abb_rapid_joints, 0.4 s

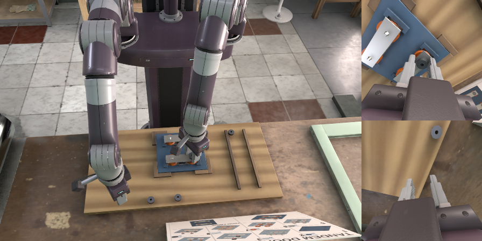R joints 2 55 21 59 0 45 -120, 571 -203 87, 0 0 -100, 88 48 0, 35. L joints -22 39 33 83 0 25 146, 438 35 62, 0 0 -100, 84 55 0, 28. Torso joints 779. Base. Camera 938 -75 899, -61 8 -79, 10 100 3
T_ROB_R: MoveAbsJ [1.6,55.3,20.6,58.8,0.1,45.3,-120.4], vmax, fine, tool0;
T_ROB_R: g_MoveTo 35.0;
T_ROB_L: MoveAbsJ [-22.3,39.4,33.3,82.8,-0.4,24.6,146.0], vmax, fine, tool0;
T_ROB_L: g_MoveTo 28.4;
Set_torso [778.7];
Set_base [0.0,0.0,0.0];

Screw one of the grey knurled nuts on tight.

T_ROB_R: MoveAbsJ [1.6,55.2,20.6,58.9,0.1,45.3,-120.4], vmax, fine, tool0;
T_ROB_L: MoveAbsJ [-22.4,39.2,33.5,83.1,-0.8,24.2,126.9], vmax, fine, tool0;
T_ROB_L: g_MoveTo 13.4;
